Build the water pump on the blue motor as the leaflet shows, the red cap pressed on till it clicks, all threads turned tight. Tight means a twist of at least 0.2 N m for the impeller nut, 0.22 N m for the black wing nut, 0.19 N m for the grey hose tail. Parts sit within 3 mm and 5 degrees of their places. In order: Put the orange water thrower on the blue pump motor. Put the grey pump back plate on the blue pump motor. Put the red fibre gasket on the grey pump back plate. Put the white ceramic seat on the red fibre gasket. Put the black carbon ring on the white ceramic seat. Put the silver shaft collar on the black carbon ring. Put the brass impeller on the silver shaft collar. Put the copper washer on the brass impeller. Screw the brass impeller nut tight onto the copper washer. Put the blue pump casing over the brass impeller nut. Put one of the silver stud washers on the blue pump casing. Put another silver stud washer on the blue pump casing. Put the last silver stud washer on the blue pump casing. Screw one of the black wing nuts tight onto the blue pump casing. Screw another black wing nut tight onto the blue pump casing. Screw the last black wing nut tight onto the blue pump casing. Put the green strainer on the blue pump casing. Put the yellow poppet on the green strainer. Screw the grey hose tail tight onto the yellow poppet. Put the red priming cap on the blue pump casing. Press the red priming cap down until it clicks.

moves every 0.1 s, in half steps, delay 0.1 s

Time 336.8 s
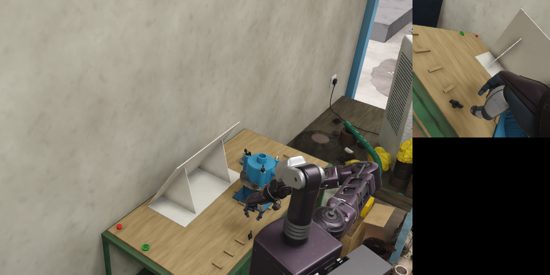C534 R556788551501600499407501537015t512520605i513558606m505536562r491534556l481533549e639722531

R494530478500486500500
R496516489500492500500
hold
hold
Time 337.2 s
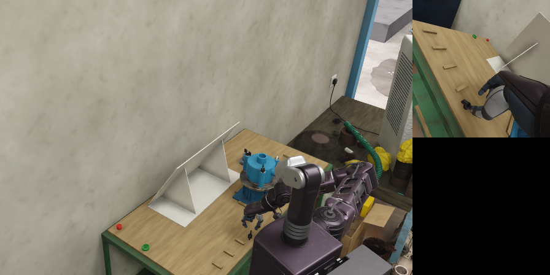C534 R555795547501600500403501526015t512520605i513558606m505536562r491534556l481533549e637723533

hold
hold
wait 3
R502524500
R504546503
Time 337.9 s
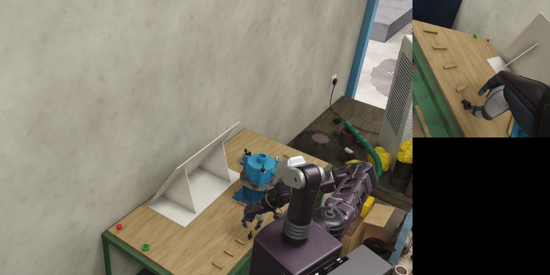C534 R555795547501600500403501526015t512520605i513558606m505536562r491534556l481533549e637723533

R502552502
R498540500
R498526498
R498512498t500505500i500494500l501499501
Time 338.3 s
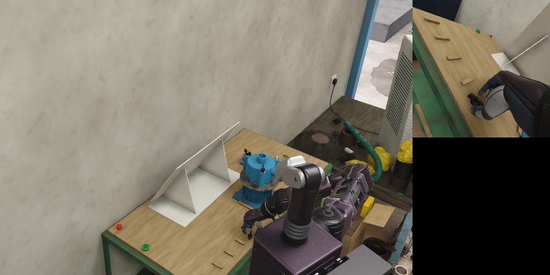C534 R555804548501600499403501526015t512520605i513558606m505536562r491534556l481533549e634726534

hold
R498502500t500505500i500494500
Rt500505500i500494500
Rt500504500i500494500
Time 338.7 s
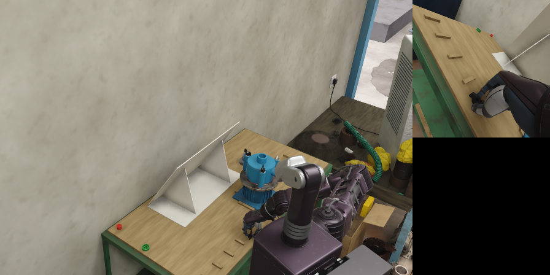C534 R555806548501600500403501526006t512525605i513552606m506536562r491534556l482533550e634727535

Rt500501499i500497499
Rt501505498i501494497r500500499l500500499
Rt501510497i502490496m500500497r500500497l500500498
Rt501512497i502490497l501500498
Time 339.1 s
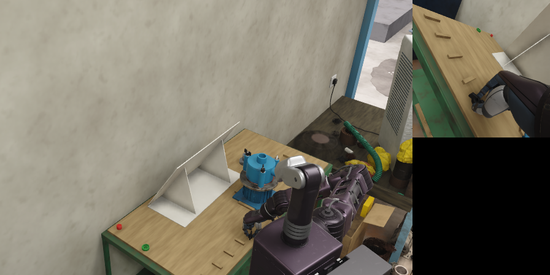C534 R555806548501600500403501526004t513526604i513549605m505536562r491534555l482533550e634727535

Rl501500498
Ri501490497m500500497r500500498l501500498
Ri501489496r500500498
Rm500500497r500500498l500500498
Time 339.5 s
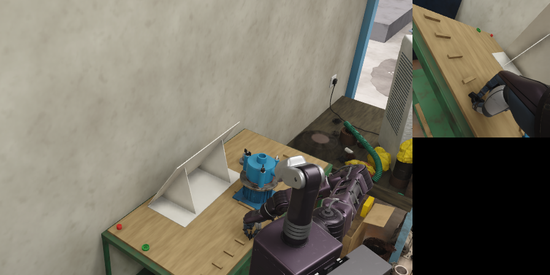C534 R555806548501600500403501526003t512528604i513549606m506537558r492534552l483533547e634727535

Rt501511497m500500497r500500498l500500498
R500486500i502489496r500500498
R502462502500502500500m500500498r500500498l500501498
R506434511500506500500
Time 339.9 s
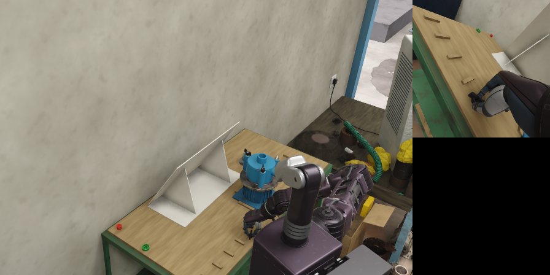C534 R555804548501600500403501526003t512527604i513549605m506537555r492533550l482533545e634727535

R511412527500510500500
R517398538500512500500t502511496m500501499r500501499l500501499
R520394546500516500500
R521394549500516500500
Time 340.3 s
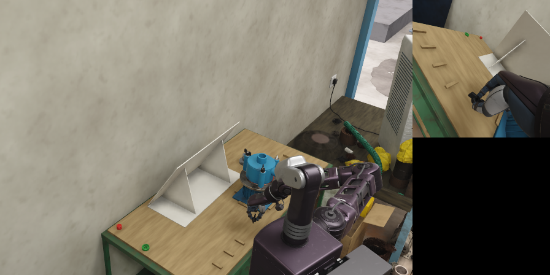C534 R558786554500600499405500533003t513528604i513549605m506537554r492534548l482534543e640722531

R523394551500518500500
R523394553500518498500m500500499r500501499l500501499
R526398558500520498500
R530408567502522500500
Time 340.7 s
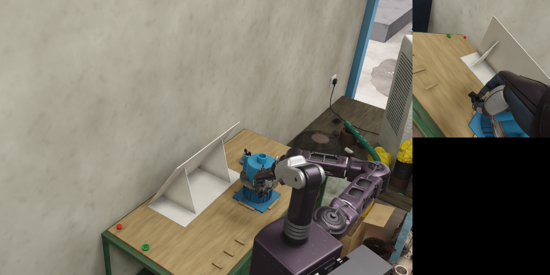C534 R563765565500600499410501544003t513528604i513549605m506538553r492535548l482535543e644719527

R534426578502528500500e493480503
R542446591500532498500e486480510
R546466600500534498500e481482515
R548482605502536498500
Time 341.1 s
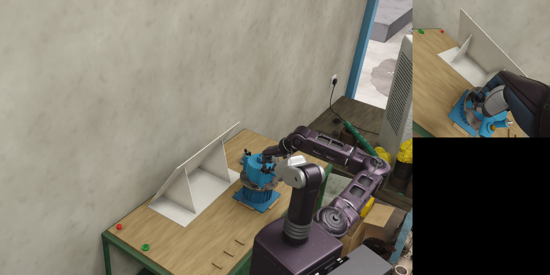C534 R571751581500600499421501561003t513528604i513549605m506538552r492535547l481535542e643715528

R547490607502536498500
R546498600502534498500
R541502587502530498500
R531502571502526500500
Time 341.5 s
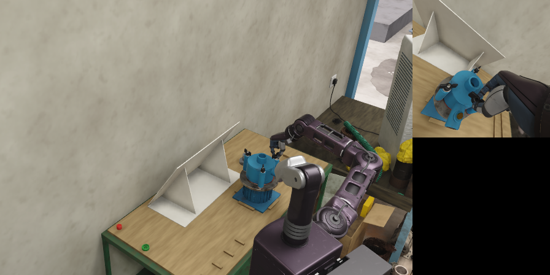C534 R580749602500600499437501578003t513528604i513549605m506538552r492535547l481535542e637713532

R523502553502520500500
R514500533502512498500
R508500514
hold
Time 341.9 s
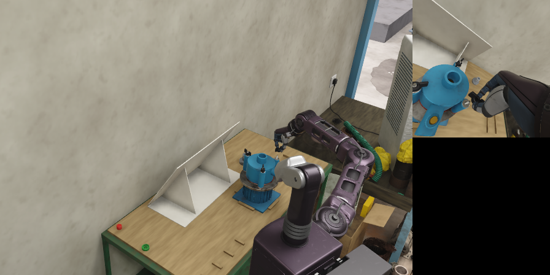C534 R585750612500600499447501585003t513528604i513549605m506538552r492535547l481535542e632712536

hold
hold
R496512497501502504500
R497524495502502509500
R497526495502500509500
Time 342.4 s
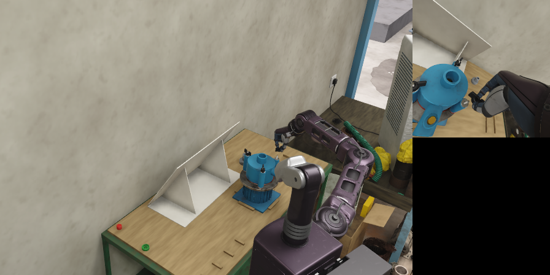C534 R585750612499600500447500585003t513528604i513549605m506538552r492535547l481535542e632712536

R499522496
R498520498
R498520498
R498516498
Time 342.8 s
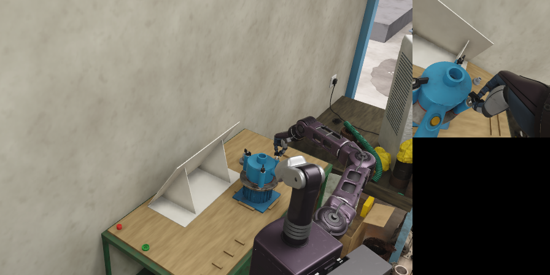C534 R585756612496600501447497585003t513528604i513549605m506538552r492535547l481535542e634714535

hold
R499502496
R499500496
hold
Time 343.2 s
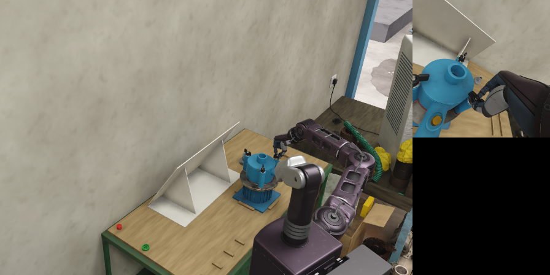C534 R585758612496600501447497585003t513528604i513549605m506538552r492535547l481535542e634715535

hold
R495496495499500496500t500505499i501494498
R491492494498500491500t500499500i500499500
R493490495498500491500t500498500i500502500
R497488495t501496500i500503500
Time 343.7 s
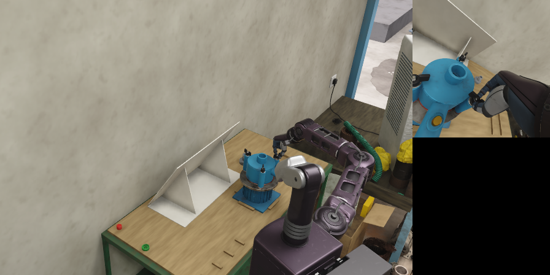C534 R584758612498600500447499585004t512527604i513550606m506538552r492535547l481535542e633714536

R511490496t501490500i500511499m500500502r500500501l500500501e505492495
R525492497t500490500i499512499m500497504l501498504
R535496488t500495500i500508499m500499507r500499505l500499503
R533498478i500502500m500499506r500499504l500498504
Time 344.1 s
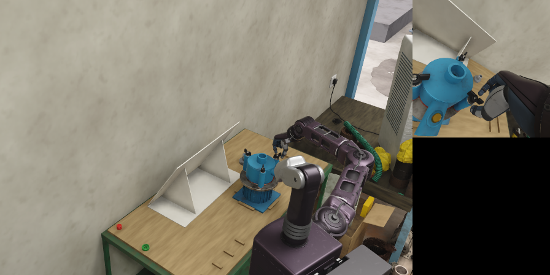C534 R586756612500600500447500585017t513518604i513560605m506537554r492535548l482535544e633713535

R520498469m499501505l500500503
R508498467r500500502
R496500465i500495500l500500501
R484500466m500500501r500500502l500500501
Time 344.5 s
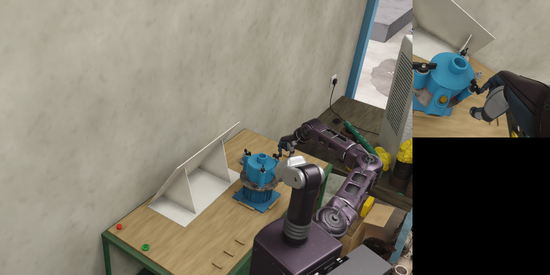C534 R591756607500600500447500585021t513517604i512566605m505536561r492534552l482534548e639715531

R472498474i501493500
R466498485i501493500r500500502l501499502
R462500499i502494500
R465500512
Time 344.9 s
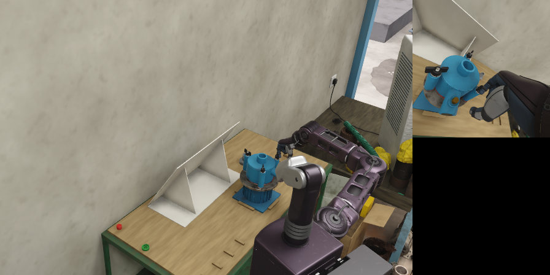C534 R587756603500600500447500585018t513517604i512560605m505536562r492534554l482533549e640715530

R473500525
R486500532i500503500
R500502533i500506500
R513502527i499508501
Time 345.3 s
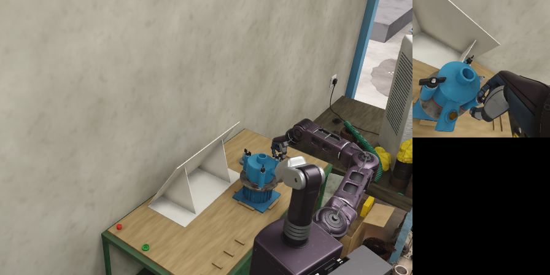C534 R583756607500600500447500585015t513517604i514554605m505536562r492534555l482532550e635714534

R525500519t500499500i499509501
R533500510i498508501
R535500498i498506500
R532500484i498503500
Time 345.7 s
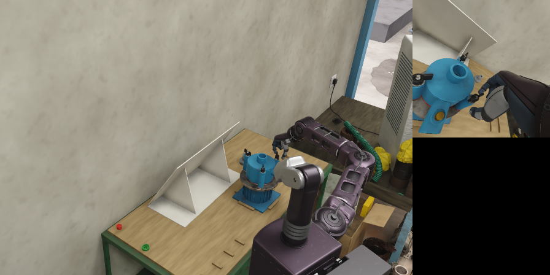C534 R586756611500600500447500585020t513517604i514563605m505536562r492534555l482532550e634714535

R522498472i499500500
R511498465i499497500
R496498465i500495500
R484498468i501493500
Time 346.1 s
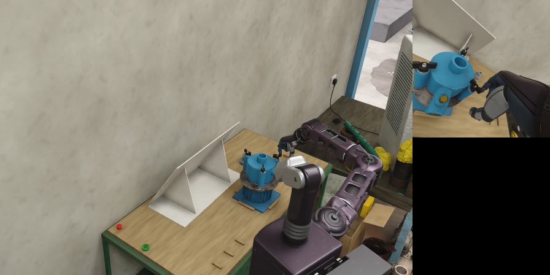C534 R591756607500600500447500585023t513517604i511569605m505536562r492534555l482532550e639715531

R472498476i502492500
R464498485i502492499
R460498499i502493499
R463500511e474486518
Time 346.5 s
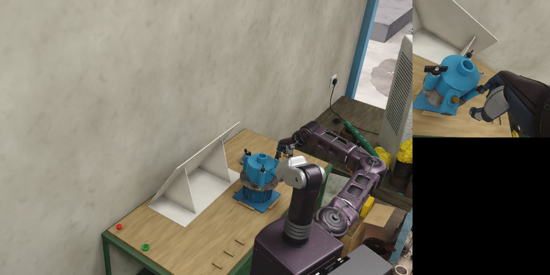C534 R588756603500600500448500585020t513516604i512562605m505536562r492534555l482532550e640716530

R475502524i501500501
R488502532i500503501
R502502533i500505501
R513502529i499508501
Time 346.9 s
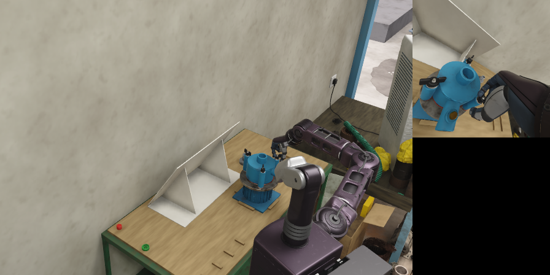C534 R583756607500600500447500585016t513517604i514554604m505536562r492534555l482532550e635713534

R525502521i499509501
R533500510i498509501
R536500494i498506501
R530500481
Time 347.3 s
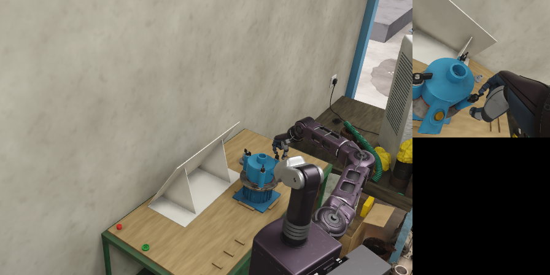C534 R586757611500600500447500585020t513517604i514563605m505536562r492534555l482532550e634714535

R520498471
R508498467i499497500
R496498465i500494499
R484498466i501492499
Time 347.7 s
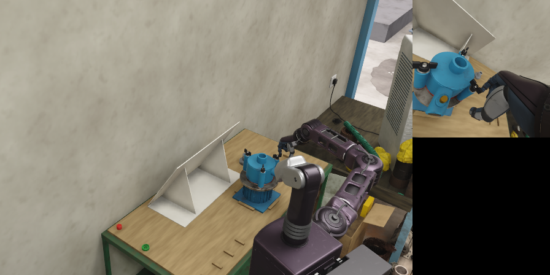C534 R591757607500600500447500585023t513517604i511569606m505536562r492534555l482532550e639715531

R472498476i501491499
R464498487i502492499
R462498499i502493500
R465500512i501497500
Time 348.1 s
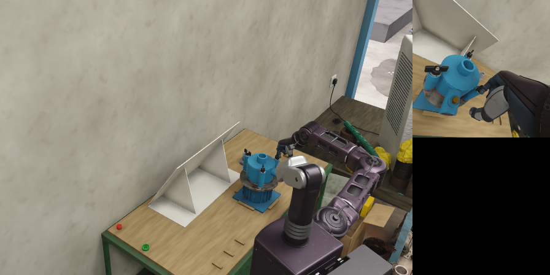C534 R588757603500600500448500585019t513516604i512561605m505536562r492534555l482532550e640715530

R475500526
R486502532i500503501
R500502533i500506501
R513502529i499508501
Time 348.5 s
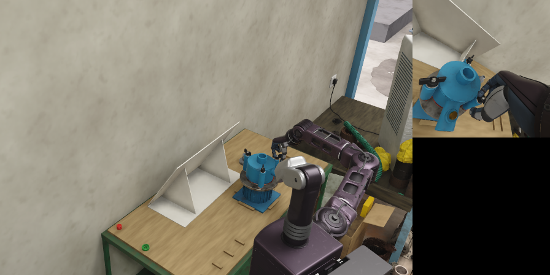C534 R583756607500600500447500585016t513517604i514554604m505536562r492534555l482532550e635714534

R525500521i499510501
R533500510i498509501
R536500494i498507501
R532500482
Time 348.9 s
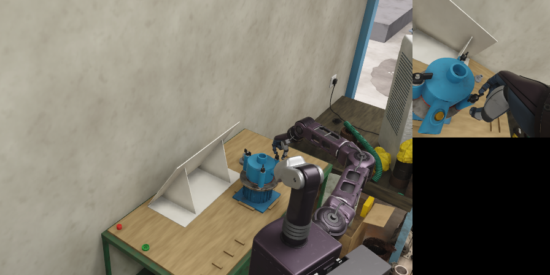C534 R586757611500600499447501585020t513517604i513563605m505536562r492534555l482532550e634714535

R522498472i499499500
R508498467
R494498464i500494499
R484498466i501492499
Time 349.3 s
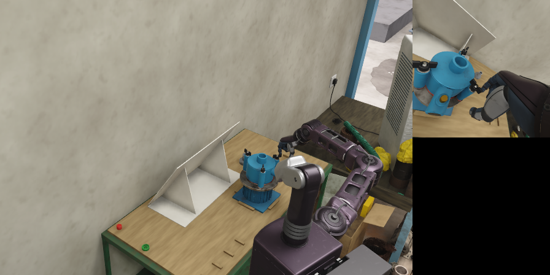C534 R591757607500600500447500585023t513517604i511569606m505536562r492534555l482532550e639716531

R472498476i502492499
R464498487i502492499
R461498501i502493500e481490513
R465500512e474488520
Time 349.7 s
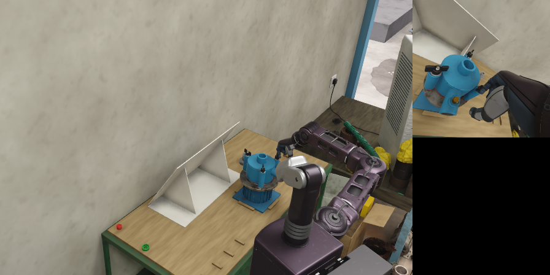C534 R588757603500600500448500585019t513516604i512561605m505536562r492534555l482532550e640716530

R475500526e472488519
R486502532i500504501
R502502533i500506501
R513500529i499508501
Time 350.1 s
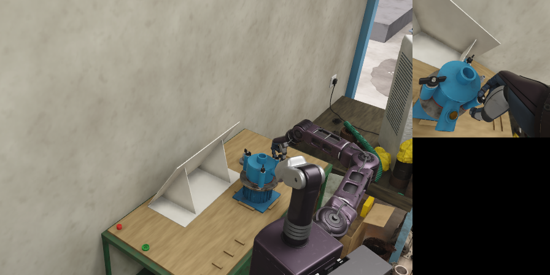C534 R583757607500600500447500585016t513517604i514554604m505536562r492534555l482532550e635714534

R525500519i499509501
R533500508i498509501
R536500494i498506501
R530498481
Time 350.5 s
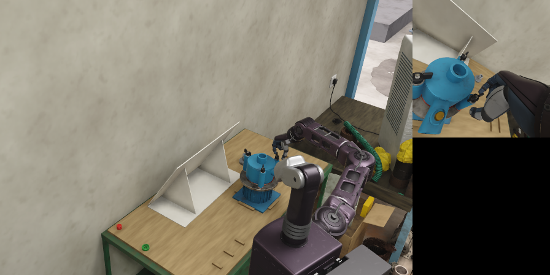C534 R586757611500600500447500585020t513517604i514563606m505536562r492534555l482532550e634714535

R520498471
R509498465i499497499
R494498464i500494499
R486496469i501492499
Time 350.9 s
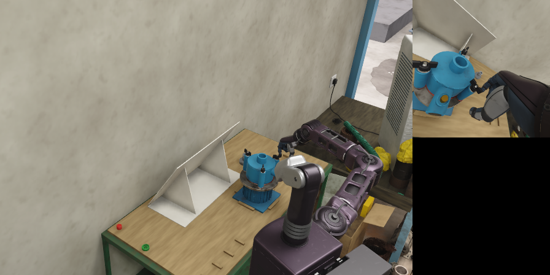C534 R591757607500600500447500585023t513517604i511569606m505536562r492534555l482532550e639715531

R484488479i502491499
R485478493t500503501i502493500
R471476525i502494500
R458478551t500502500i502494500
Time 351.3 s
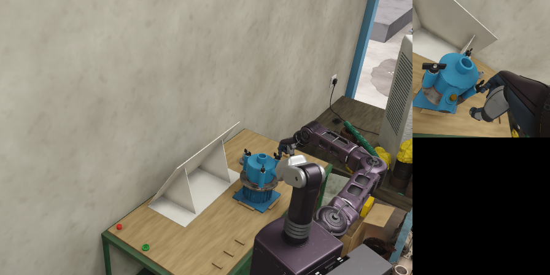C534 R590756604501600499448501585021t513517604i511566605m505536562r492534555l482532550e641715530

R463490546t500504499i501496500l500500499
R481498523t500508498i501492499m500500498r500500498l500500498
Rt500499500i499500500m500501500r499500500l500501500
Ri499501500m500500501r500500501l500500501
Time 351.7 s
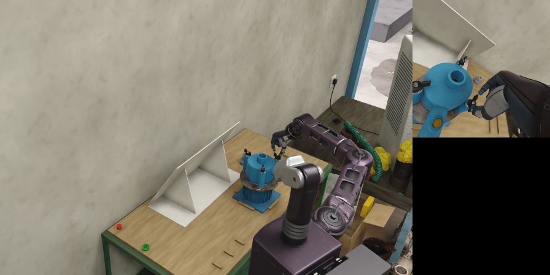C534 R583754612500600499447501585012t513522604i513558605m505536562r492534555l482533549e632713536

Rl500500501
Rm500500501
hold
hold
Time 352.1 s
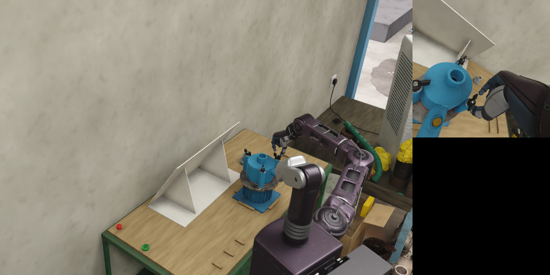C534 R584754611500600500447500585016t513519604i513559605m505536562r492534556l482533550e632713536

R498498498
hold
R498498498
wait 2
R500498498500462500500t500504500i501497500
R500498500500424500500t500511498i501490498m500500498r500500498l500500499
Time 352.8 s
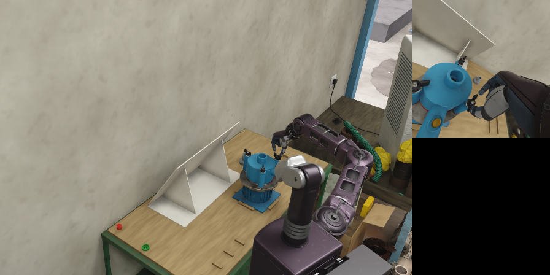C534 R584754612500600500447500585016t513519604i512559605m505536563r492534556l482533550e632713536

R500498500500404500500t499500500i500499500m500501500r499500500l501500500e448502527
R498502500500406500500m500500501
R494510497502436500500t500495501i499505501m500500501r500500501
R495522495t500504500i500497500
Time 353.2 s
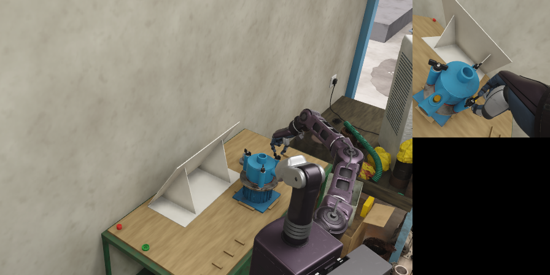C534 R584754612501600499410501543012t512522604i513556605m505537562r491534555l483533550e623714541

R501524496502494500500i500496500
R503520496t500506500i500496500
Rt500504500i500496500
Rt501500500i500499500
